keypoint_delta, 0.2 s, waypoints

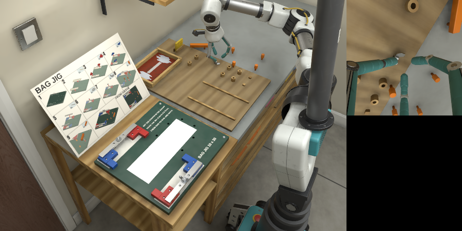R 202 953 1263, 20 94 26, 59 -33 74, 31, tips 0 -21 200, 19 11 200, -19 11 199. Base. Camera 1004, -1 73 68, 100 1 0

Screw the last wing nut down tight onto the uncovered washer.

R506507506495502496501499503t500500500i500500500m500500500 B500500500
